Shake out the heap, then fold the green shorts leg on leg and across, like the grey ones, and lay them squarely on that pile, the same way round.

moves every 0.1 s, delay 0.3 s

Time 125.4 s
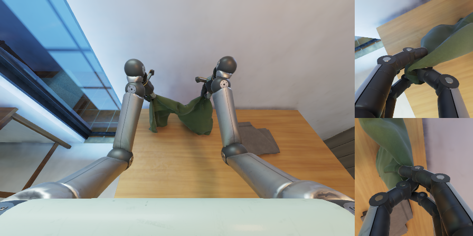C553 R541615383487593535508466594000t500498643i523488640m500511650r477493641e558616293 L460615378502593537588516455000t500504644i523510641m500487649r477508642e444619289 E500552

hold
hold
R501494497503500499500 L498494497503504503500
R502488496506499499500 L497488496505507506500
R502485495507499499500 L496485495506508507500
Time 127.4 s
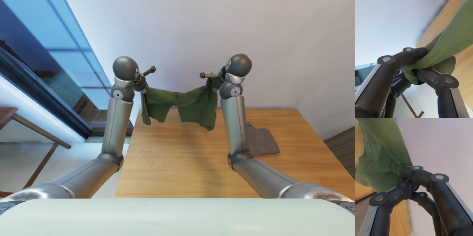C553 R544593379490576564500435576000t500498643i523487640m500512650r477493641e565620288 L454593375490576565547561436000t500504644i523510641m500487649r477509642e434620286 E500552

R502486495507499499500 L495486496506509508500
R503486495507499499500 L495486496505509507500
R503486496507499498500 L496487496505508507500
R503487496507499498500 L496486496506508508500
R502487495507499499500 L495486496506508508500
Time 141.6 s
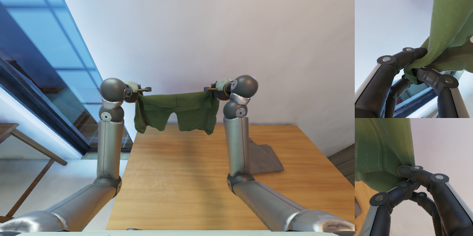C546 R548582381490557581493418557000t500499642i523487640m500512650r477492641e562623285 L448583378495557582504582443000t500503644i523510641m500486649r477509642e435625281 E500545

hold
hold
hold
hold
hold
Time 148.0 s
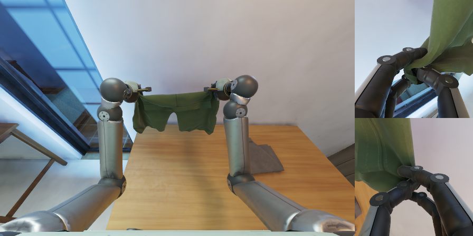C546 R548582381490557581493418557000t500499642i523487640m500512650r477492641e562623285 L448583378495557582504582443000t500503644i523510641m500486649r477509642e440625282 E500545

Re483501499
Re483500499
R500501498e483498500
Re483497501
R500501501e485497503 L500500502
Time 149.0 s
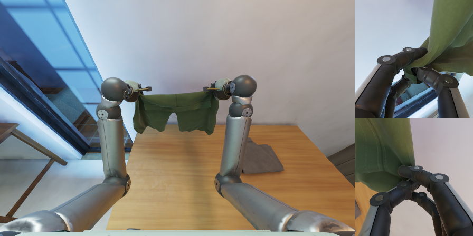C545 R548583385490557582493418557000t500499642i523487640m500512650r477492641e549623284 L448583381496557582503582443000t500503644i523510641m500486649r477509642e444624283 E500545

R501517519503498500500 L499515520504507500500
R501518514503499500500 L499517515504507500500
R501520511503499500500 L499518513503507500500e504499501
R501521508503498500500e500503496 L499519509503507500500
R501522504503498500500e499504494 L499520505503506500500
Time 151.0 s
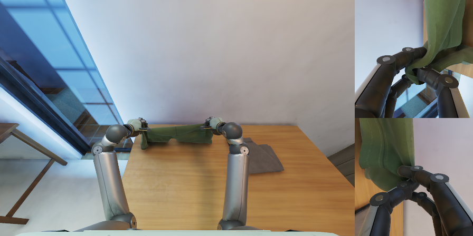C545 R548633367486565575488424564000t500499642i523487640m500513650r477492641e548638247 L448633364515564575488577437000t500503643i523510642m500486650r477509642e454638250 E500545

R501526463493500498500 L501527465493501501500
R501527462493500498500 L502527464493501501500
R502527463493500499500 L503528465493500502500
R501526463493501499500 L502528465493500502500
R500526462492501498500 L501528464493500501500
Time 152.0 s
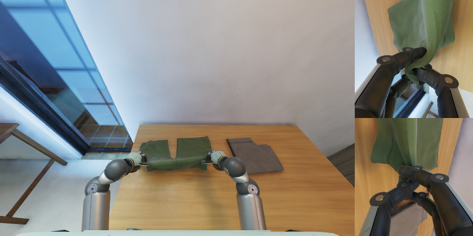C545 R549660330489581558485441580000t500500642i523487640m500513651r477492641e558637210 L450660327511581558485559421000t500503643i523509642m500486649r477509642e446637211 E500545

R500506491 L501506492
R500502498
hold
hold
hold
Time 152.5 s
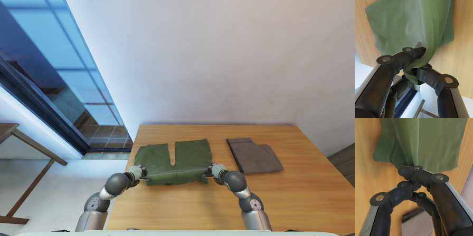C545 R550671315490586550484449585000t500500642i523487640m500513651r477491640e566633199 L450671312510586550483550415000t500503643i523509642m500486650r477509642e434632198 E500545

hold
hold
E500503
E500519
E500543
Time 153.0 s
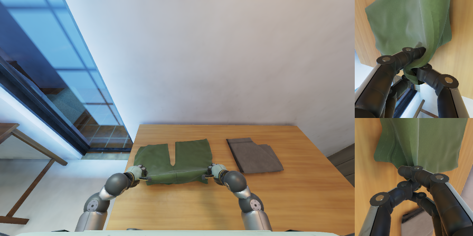C545 R550671315490586549484450585000t500500642i523487640m500513651r477491640e565633199 L450671312510586549483550415000t500503643i523509642m500486650r477509642e434632198 E500545

E500559
E500555
hold
hold
hold
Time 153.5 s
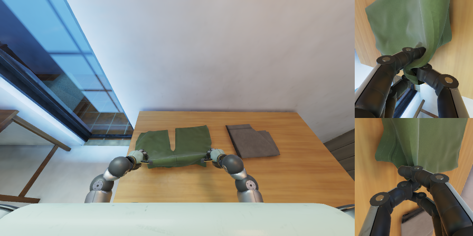C553 R550668317490586549484450585000t500500642i523487640m500513651r477491640e565630201 L450668314510586549483550415000t500503643i523509642m500486650r477509642e434629200 E500553

hold
hold
hold
hold
hold
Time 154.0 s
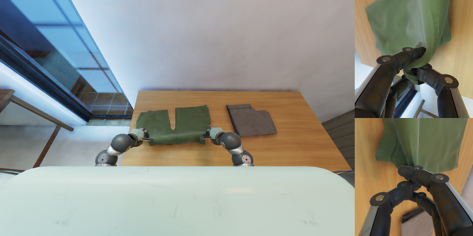C560 R550666319490586549484450585000t500500642i523487640m500513651r477491640e565628203 L450666316510586549483550415000t500503643i523509642m500486650r477509642e434627202 E500560

hold
R500507503497500499500 L501508503498500500500
R500514507495500498500 L501515507495500501500
R500517510494500499500 L501517510494500501500
R500516511494500499500 L501515511494501501500
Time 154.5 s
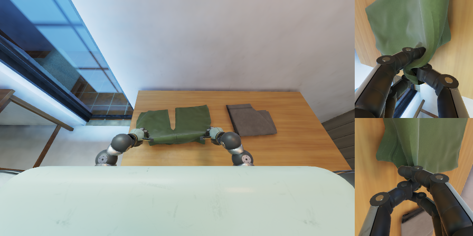C560 R550666319490586549484450585000t500500642i523487640m500513651r477491640e565628203 L450666316510586549483550415000t500503643i523509642m500486650r477509642e434627202 E500560

R499514511495500499500 L501514511495501501500
R501512512496500499500 L501513512496500501500
R500511513497500500500 L501512513497500501500
R499511513497501499500 L500511513497500501500
R500511514497501499500 L500511514497500501500
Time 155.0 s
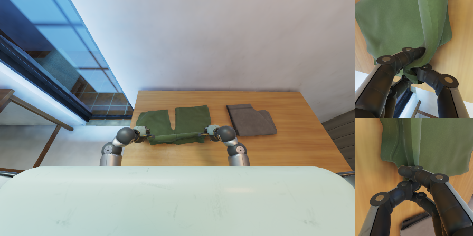C560 R550673323492591541483458589000t500500642i523487640m500513651r477491640e563632213 L450673321509590542483543411000t500503643i523509642m500486650r477509642e441632212 E500560

R501511515497500499500 L501511515497500500500
R500511514497500500500 L500511514497500501500
R500511513497500499500 L500512513497500501500
R500511513496500499500 L499512513496501501500
R501512513496500499500 L500512513496501501500
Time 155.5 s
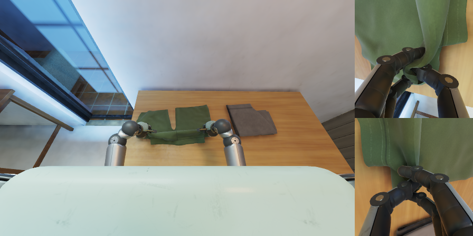C560 R550679331493593535483464592000t500500642i523487640m500513651r477491640e563634224 L450679329507593536482537409000t500503643i523509642m500486650r477509642e440634224 E500560

R500512513496500499500 L501512513496500501500
R500511512496500499500 L500512512496500501500
R500507507 L500507507
hold
hold
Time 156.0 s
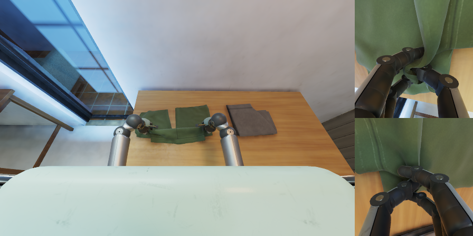C560 R549685339495596528482471594000t500500642i523487640m500513651r477491640e563635235 L450685336506596529481529406000t500503643i523510642m500486650r477509642e439635235 E500560

hold
hold
hold
hold
hold
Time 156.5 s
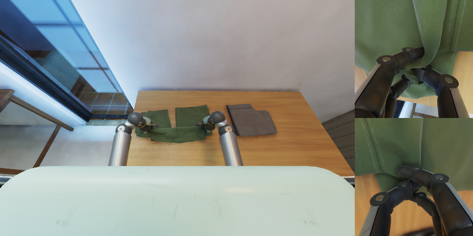C560 R549687341495597526482474595000t500500641i523487640m500513651r477491640e563635238 L450688339505596526481527406000t500503643i523510642m500486650r477509642e439635238 E500560

Rt500517489i500501500m500473488 Lt500479486i500502498
Rt500506495i500511504m500483492r500509503 Lt500490493i500493502m500516493r500493502
Rt500485502i500523506m500504497r500525506 L500501499t500511500i500477505m500498497r500476505
Rt500472503i500535506m500513497r500530505 Lt500527502i500465505m500488497r500464505
Rt500471504m500518497r500530504 Lt500528502i500470503m500485497r500468503
Rt500476502m500516498 Lt500524502i500479501m500484499r500479501
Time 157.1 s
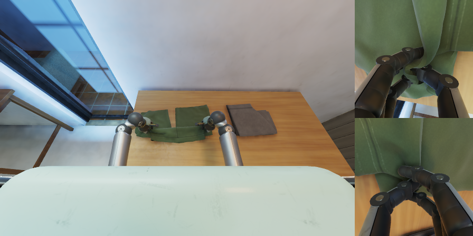C560 R549687341495597526482474595000t500500642i523489640m500513651r477492641e563635238 L450688339505596526481527405000t500503643i523508642m500486650r477508642e439635237 E500560

Rt500487501i500514501m500508499r500512501 Lt500512500i500489500m500491500
Rt500494500i500509500 Lt500505500m500497500r500497500
Lt500501500
Rr500501500
hold
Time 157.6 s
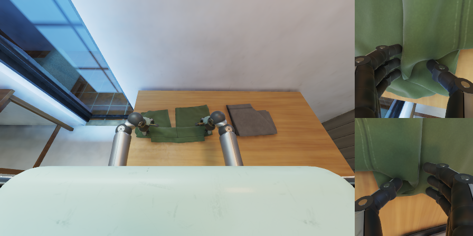C560 R549688341495597526482474595041t500471645i523524647m500530647r477527647e563635238 L450688339505596526481527406043t500531645i523473647m500471646r477471647e439635237 E500560

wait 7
R500499499 L500499499
R500487499501500500500 L500486499501499499500
R500474498502500501500 L500474497503499499500
R500473496503500501500 L500474495503499500500
R500480494504500500500 L500480494503499500500
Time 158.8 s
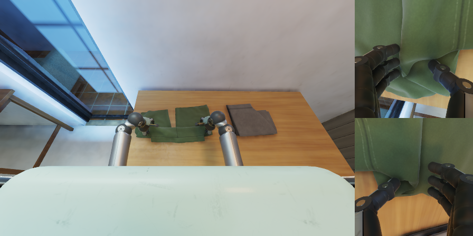C560 R549687341495597526482474595043t500469645i523530646m500530647r477530647e563635238 L450687339505596526481527406044t500532645i523470647m500470646r477470647e439635237 E500560

R500490493504500500500 L500490494504499499500
R499497490505500501500 L501498491505500499500
R498500486506500501500 L502501486506500499500
R497501481506499501500 L504501481506500499500
R497501477505499501500 L505501477506500499500
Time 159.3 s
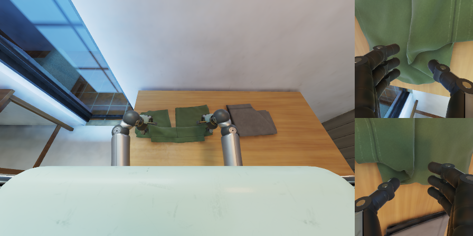C560 R549676340494595531482469593043t500469645i523530646m500530647r477530647e558635234 L450676337506595531483532407044t500532645i523470647m500470646r477470647e448635233 E500560

R496502474505499501500 L506501474506500499500e454490469
R495502471506500501500e537489465 L507502471505500499500
R494501467506500501500e550483465 L509502467505500499500
R494501464506499501500e555477469 L511502464506500498500
R494502464505499501500e553473474 L511502463506500498500
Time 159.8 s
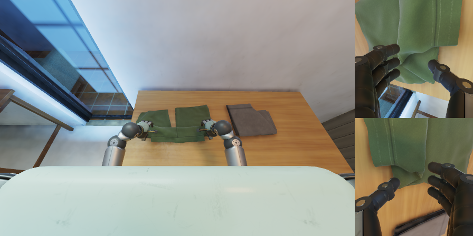C560 R548676329492591541482459589043t500469645i523530646m500530647r477530647e566633218 L452676327507591542484543411044t500532645i523470647m500470646r477470647e430632218 E500560

R496501476503499501500e533481485 L506502475
R498501490e512493494
L500501500
hold
hold
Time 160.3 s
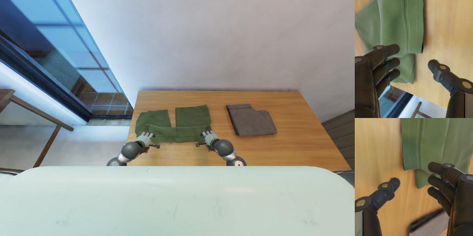C560 R545676313490587549482450585043t500469645i523530646m500530647r477530647e592622205 L457676311510586550485550415044t500532645i523470647m500470646r477470647e400619209 E500560

hold
hold
R500502500 L499502500
hold
L500501500
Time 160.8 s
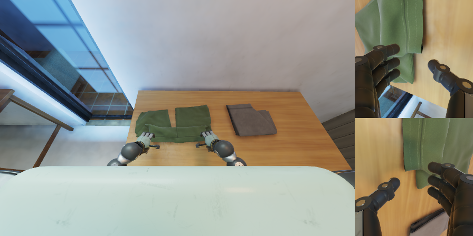C560 R545676312490587549482450585043t500469645i523530646m500530647r477530647e592622204 L457676310510586550485550415044t500532645i523470647m500470646r477470647e400618208 E500560

hold
hold
R498507503496501499500t500503500i500497500m500497500r500496500 L504507503496499501500t500496500i500503500m500503500r500504500
R496514507491502499500t500505500i500495500m500495500r500495500 L508514507491498502500t500495500i500505500m500504500r500505500
R496516510489502498500 L509516510489498502500t500495500m500504500
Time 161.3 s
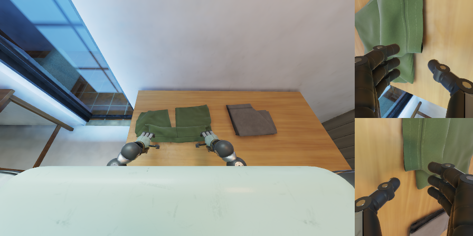C560 R545676313490587549482450585043t500469645i523530646m500530647r477530647e592622204 L457676311509586550485550415044t500532645i523470647m500470646r477470647e400618208 E500560

R496515509489502498500t500503500i500499500m500499500r500498500 L508515509488498501500t500497499i500501500m500501500
R497514508489502498500t500508498i500496499m500496499r500495499 L507514507488497501500t500492498i500504500m500504500r500504499
R497513506489502498500t500501500i500500501m500499500r500499500 L506513505489497502500t500499500i500501500m500502500r500501500
R497512505490502498500t500505499i500497500m500497500r500497499 L503512505491498502500t500496500i500502500r500502500
R498512505492502499500t500498501i500500501m500500501r500501500 L502511504492499501500t500502501i500499500r500499500
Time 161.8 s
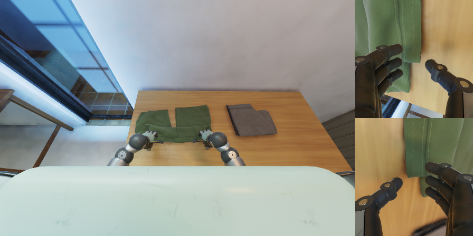C560 R543683316494594534484466593035t500473645i523526646m500526647r477525647e580629211 L460683314506594534487535407035t500527645i523474646m500474646r477475647e418628212 E500560

R499511504495501500500 L501510503i500499500
R500510502m500501500 L501510503
R501509502 L500510502
R500509502 L500509501
R500509502 L500509501i500501500
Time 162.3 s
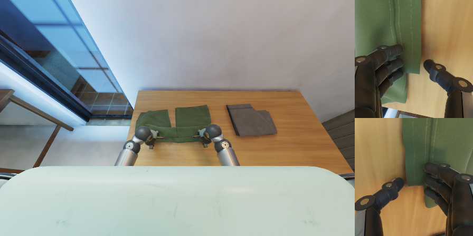C560 R542689319496598520486480597031t500475645i523524647m500524647r477523646e568633220 L461689316503598521489521403032t500525645i523475647m500476646r477476646e433633218 E500560

R500508501 L500508502
R500506500
hold
Rt500498501 Lm500499501
Rt500497501 Lt500501500r500500501
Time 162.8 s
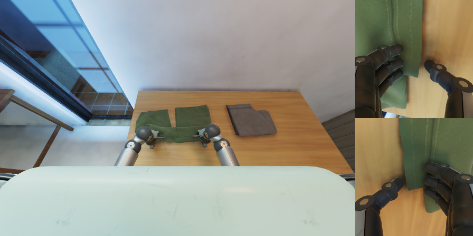C560 R542692321497598520486480597031t500475644i523524647m500524647r477524646e569634223 L461693318503598522489522403032t500526645i523475646m500476646r477476646e431633222 E500560

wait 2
R500504500t500499501i500497499m500498500r500499500 L500504500t500499500i500502500m500502500r500502500
R500503500t500503501i500494499m500495500r500496500 L500503500t500496501i500505500m500506500r500505500
R500502500i500494500 Lr500505500
Rm500495500r500496500 Lt500496500i500505500m500505500r500505500
Rt500504500i500496500m500495500r500496500 Lt500495500i500505500m500506500r500505500
Rt500504500i500495500m500495500r500496500 Lt500495500i500505500m500506500r500505500
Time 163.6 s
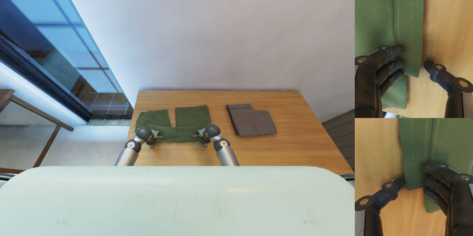C560 R542692320497598519486480597029t500476644i523521646m500522647r477522646e568634223 L461692318503598522489522403028t500524645i523478647m500478647r477477647e431633221 E500560

Rt500504500i500495500m500495500r500496500 Lt500495500i500505500m500506500r500505500
Rt500504500i500495500m500495500r500496500 Lt500495500i500505500m500506500r500504501
Rt500504500i500495500m500495500r500496500 Lt500495500i500505500m500506500r500504501
Rt500504500i500495500m500495500r500496500 Lt500495500i500505500m500506499r500504500
Rt500504500i500495500m500495500r500496500 Lt500495500i500505500m500507499r500505500
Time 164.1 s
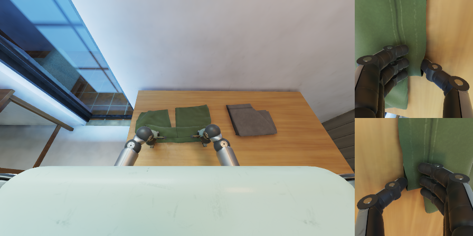C560 R542692320497598520486480597017t500481645i523515647m500515647r477517646e568634223 L461693318503598522489522403015t500518645i523484647m500486647r477484646e431633221 E500560

Rt500504500i500494500m500494500r500495500 Lt500495500i500505500m500506500r500505500
Rt500505500i500494500m500493499r500495500 Lt500495500i500505500m500505500r500505500
Ri500494500m500492499r500495500 Lt500494500i500506500m500505500r500505500
Rt500505500i500494500m500492499r500495500 Lt500494500i500506500m500507500r500506500
Rt500505500i500495499m500494499r500495500 Lt500498499i500506500m500507499r500506500
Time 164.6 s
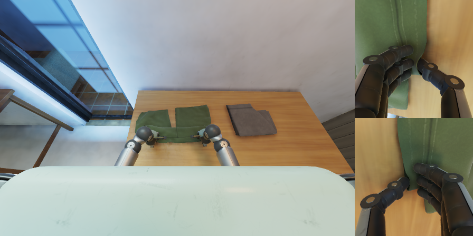C560 R542692320497598520486480597010t500484645i523509647m500512648r477512647e569633222 L461693318503598522489522403002t500513645i523490647m500493647r477490647e431633221 E500560

Rt500505500m500494499r500495500 Li500505499m500503498r500506499
Rt500506500r500495500 Lt500490496i500503498m500508496r500503498
Rt500503499m500496499r500499500 Lt500479491i500507496m500513494r500507496
Rt500513494i500494497m500490495r500494497 Lt500471485i500511494m500518492r500511494
Rt500523488i500489495m500484493r500489495 Lt500470482i500511494m500520490r500511494
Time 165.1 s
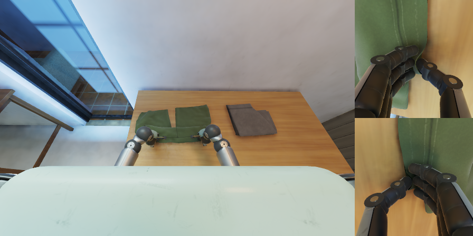C560 R542692320497598520486480597000t500488646i523501647m500506648r477505647e569633222 L461693318503598522489522403001t500512646i523498647m500494648r477497647e431633221 E500560

Rt500528483i500486493m500480490r500486493
Rr500490495 Lt500475484i500505497m500523489r500504498
Rt500520487i500494497
Rt500517489i500498499 Lt500479487m500525489
Rt500515490
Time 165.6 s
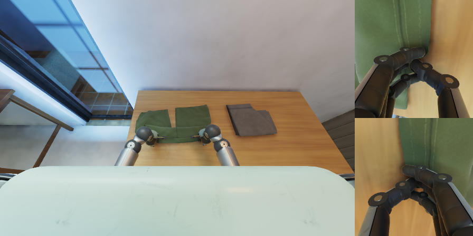C560 R542692320497598520486480597000t500498642i523490641m500506649r477493642e569633222 L461693318503598522489522403000t500503643i523507642m500489650r477509640e431633221 E500560

Rm500477489
hold
Rt500515490m500476489
Rt500516490
Rr500499500
hold
Rr500499500
Rr500499500
hold
Rt500517489
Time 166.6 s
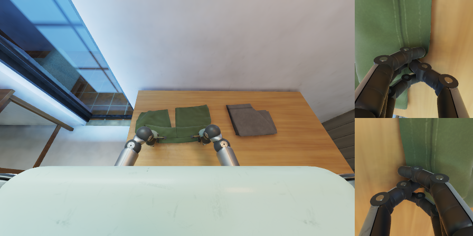C560 R542692320497598520486480597000t500501641i523487640m500510650r477489640e569633222 L461693318503598522489522403000t500502643i523507642m500489650r477509640e431633221 E500560

Rr500499499
Rt500518489r500499500
hold
Rt500518488
hold
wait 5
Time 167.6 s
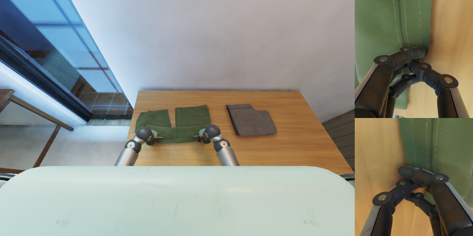C560 R542692320497598520486480597000t500502642i523487640m500511650r477487640e569633222 L461693318503598522489522403000t500502643i523507642m500489650r477509640e431633221 E500560

hold
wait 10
R500498499498500499500t500515489i500502501m500478490r500502500
R499495499496500499500t500503496i500515505m500489493r500514504
R499494499496500499500t500482502i500530507m500508498r500525506
R499493499496500499500t500474504i500532506m500513497r500536506
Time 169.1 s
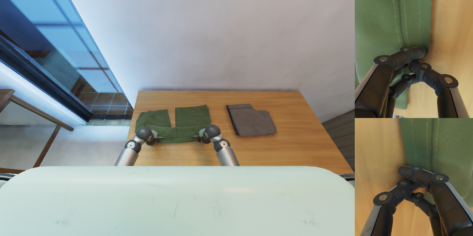C560 R542692320497598520486480597000t500503642i523487640m500511650r477487640e569633222 L461693318503598522489522403000t500502643i523507642m500489650r477509640e431633221 E500560

R499493499496500500500t500474505i500523503
R499494499496500500500t500480501i500517501m500511499
R499496499497500499500t500490498
hold
R500501499
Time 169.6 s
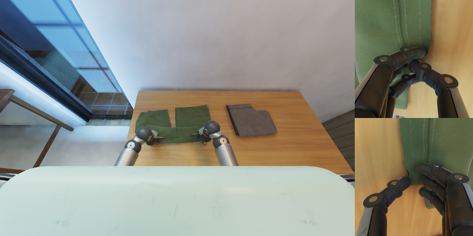C560 R542689320498599514485486598015t500486646i523514646m500519648r477514646e564634225 L461693318503598522489522403000t500502643i523507642m500489650r477509640e431633221 E500560

Rt500499500
hold
hold
hold
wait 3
R500503500499500500500t500504500i500496500m500496500r500496500
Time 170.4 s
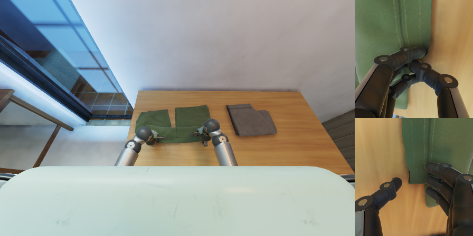C560 R542688320499599510485490598037t500472645i523527647m500527647r477526647e563634226 L461693318503598522489522403000t500502643i523507642m500489650r477509640e431633221 E500560

R500506500498500500500t500505500i500495500m500495500r500495500
R499507500497500500500t500501500i500499500m500499500r500499500
R499507500497500500500t500507498i500496499m500496499r500497499
R499506500497500499500t500501500i500498500m500498500r500499500
R499506500497500499500t500503499i500498499m500497499r500498499
R500507500497500500500t500507498i500496499m500496499r500496499
R500506500498500500500t500500501i500499500m500499500r500499500
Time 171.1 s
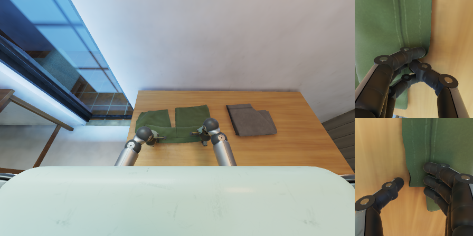C560 R541690320499600506485494599030t500475645i523523647m500523647r477523647e561635229 L461693318503598522489522403000t500502643i523507642m500489650r477509640e431633221 E500560

R499504499t500501500m500499500
Rt500497502i500502501m500502501
R500502499t500498501r500501501
Rm500502501
Rt500502500i500499500m500499500r500499500
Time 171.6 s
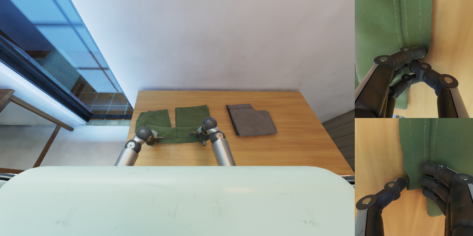C560 R541693320500600502485498599023t500479644i523520646m500520646r477520646e561635231 L461693318503598522489522403000t500502643i523507642m500489650r477509640e431633221 E500560

Rt500505500i500496500m500496500r500496500
Rm500496500r500495500
Rt500505500i500496500m500496500r500495500
Rt500505500i500496500m500496500r500495500
Rt500505500i500496500m500496500r500495500
Rt500505500i500496500m500496500r500495500
Rt500506500i500496500m500495500r500495500
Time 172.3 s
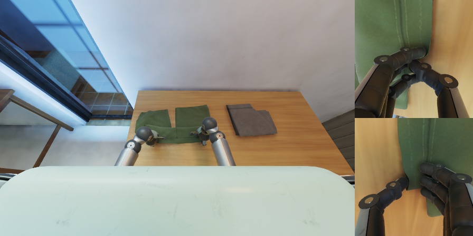C560 R541693320500600502485498599017t500482645i523517646m500516646r477517647e561635231 L461693318503598522489522403000t500502643i523507641m500489650r477509640e431633221 E500560

Rt500506500i500496500m500495500r500495500
Rt500506500i500495500m500495500r500495500
Rt500506499i500495500m500495500r500494500
Rt500507499i500495500m500495500r500494500
Rt500507499i500495500m500494500r500494500
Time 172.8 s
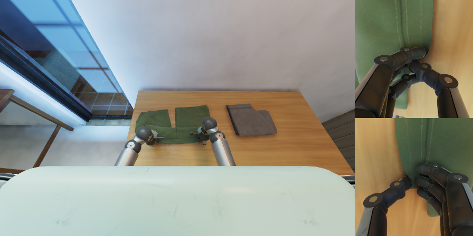C560 R541693320500600502485498599006t500488646i523513646m500512647r477510647e561635231 L461693318503598522489522403000t500502643i523507641m500489650r477509640e431633221 E500560

Rt500502499i500494499m500493499r500494499
Ri500494500m500497499
Ri500494500
Ri500495500r500499500
Rt500508497i500498498m500494498r500498499
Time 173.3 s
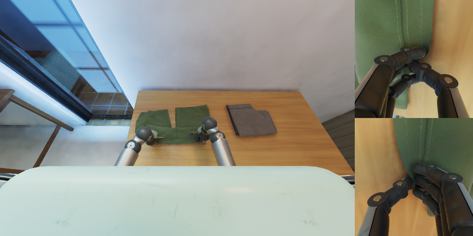C560 R541692320500600502485498599001t500491646i523507647m500509648r477502647e561635231 L461693318503598522489522403000t500502643i523507641m500489650r477509640e431633221 E500560

Rt500518491i500493495m500488495r500493496
Rt500526485i500489493m500483493r500488494
Rt500527483i500489494m500482492r500489494
Rt500525484
Rr500497498
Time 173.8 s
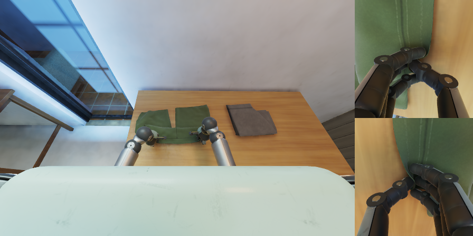C560 R541692320500600502485498599000t500492645i523502646m500509648r477498645e561635231 L461693318503598522489522403000t500502643i523507641m500489650r477509640e431633221 E500560

Rt500521487
Rm500479491
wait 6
R501492501505501501500 L500491501502499500500
R501482502511502501500 L499481503504498500500
R502477502514501501500i500495498 L499476503504497500500
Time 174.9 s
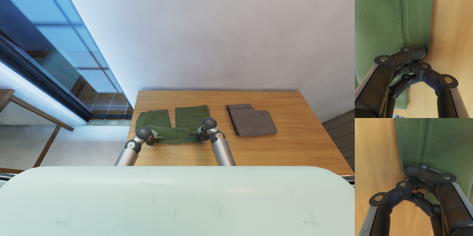C560 R541692320500600502485498599000t500498642i523496642m500512648r477488640e561635231 L461693318503598522489522403000t500502643i523507641m500489650r477509640e431633221 E500560

R501476502514501502500 L500476503505497500500
R501476502513501502500 L500476503505498500500
R500476502512501502500 L499477503505498499500
R499476503511501502500 L500477504506499499500
R500476503509500501500 L500476503508500500500
